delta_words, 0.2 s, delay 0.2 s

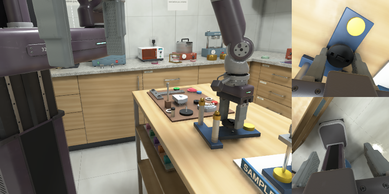R -69 22 255, 0 100 0, -44 0 -90, 94. L 261 278 552, 1 100 0, 39 0 -92, 52. Base. Camera 1187, -1 33 95, 100 3 0

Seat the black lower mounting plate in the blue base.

R right 0 L down 6 near 1 close 10 B500500500
